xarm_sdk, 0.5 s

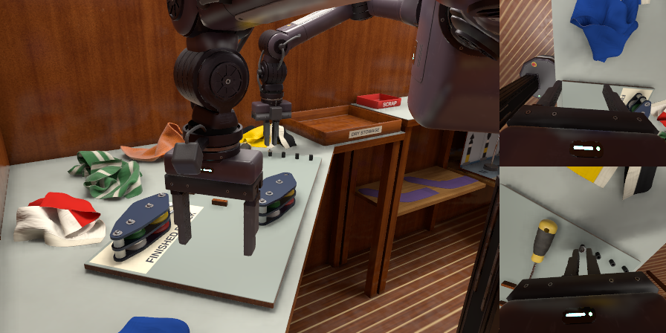R 477 -328 63, 0 0 -100, -82 -57 0, 13. L 385 346 147, 0 0 -100, 100 1 0, 79. Base. Camera 223 736 416, 27 -89 -37, -96 -29 0
right.set_servo_cartesian([476.6, -328.4, 63.2, -179.8, 0.1, -55.6])
right.set_gripper_position(101)
left.set_servo_cartesian([385.2, 346.2, 146.8, 179.9, 0.1, 90.5])
left.set_gripper_position(612)
base.move(0.0, 0.0, 0.0)

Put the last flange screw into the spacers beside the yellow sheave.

right.set_servo_cartesian([477.3, -327.6, 58.8, -179.8, 0.1, -55.6])
left.set_servo_cartesian([385.2, 346.3, 146.9, 179.8, 0.2, 90.5])
